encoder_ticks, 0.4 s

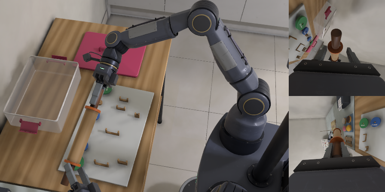R joints -4 42 0 76 53 66 158, 573 0 272, 5 92 -38, 2 -38 -92, 25. L joints 76 74 76 107 24 18 -3, 562 217 194, 70 -71 2, 32 34 89, 66. Torso joints 504. Base. Camera 202 624 1303, 17 -55 -81, -95 -30 0
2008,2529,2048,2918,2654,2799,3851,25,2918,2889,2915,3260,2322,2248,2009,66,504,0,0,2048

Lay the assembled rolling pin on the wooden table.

2013,2531,2052,2919,2662,2802,3845,19,2806,2719,2885,3315,2421,2165,2163,66,504,0,0,2048
